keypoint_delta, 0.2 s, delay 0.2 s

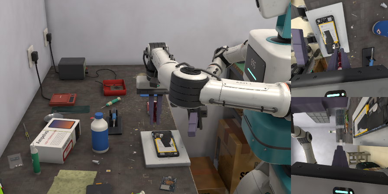R 160 560 978, -20 5 -98, 17 99 2, 0. L 39 562 1063, -1 99 10, -100 0 -3, 11. Base. Camera 646, 0 41 91, 100 -1 0

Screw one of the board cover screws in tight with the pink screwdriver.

R500500500500495500501504500 L512499508503501472463501503 B500500500
